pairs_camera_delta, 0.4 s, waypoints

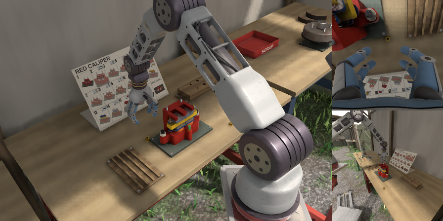R -97 22 1306, 4 79 61, -84 36 -41, 65, tips 18 -44 147, 18 37 147, -18 37 147, -18 -39 147. Base. Camera 1752, -5 -79 -61

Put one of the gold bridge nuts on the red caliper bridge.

position x=+4 y=+62 z=+47 rotation rx=+0.2 ry=-0.2 rz=+0.2 grip=-27 thumb thumb_x=+0 thumb_y=+15 thumb_z=+0 index index_x=+0 index_y=-13 index_z=+0 middle middle_x=+0 middle_y=-12 middle_z=+0 ring ring_x=+0 ring_y=+13 ring_z=+0 | base forward=+0 left=+0 turn_left=+0.0
